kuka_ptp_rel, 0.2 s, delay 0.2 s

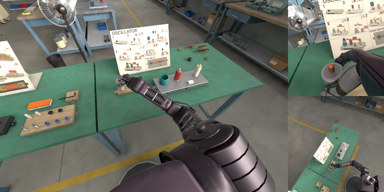R joints 24 32 -25 102 10 -57 97, 603 -173 920, 54 54 -64, 71 -71 0, 43, tips 12 11 104, 20 67 105, 5 67 105, -8 34 53, -17 33 47. Torso joints 685. Base. Head -32 52. Camera 115 -42 1399, 52 -33 -79, -53 -85 0

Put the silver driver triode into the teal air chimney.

PTP_REL {A1 3.75, A2 1.78, A3 0.63, A4 0.13, A5 2.57, A6 -3.89, A7 0.55}
GRIP(28.2)
SET_index({index_x -0.7, index_y 1.0, index_z 0.1})
SET_ring({ring_x 0.1, ring_y -0.2, ring_z -2.1})
SET_little({little_x 0.0, little_y 0.0, little_z -1.1})
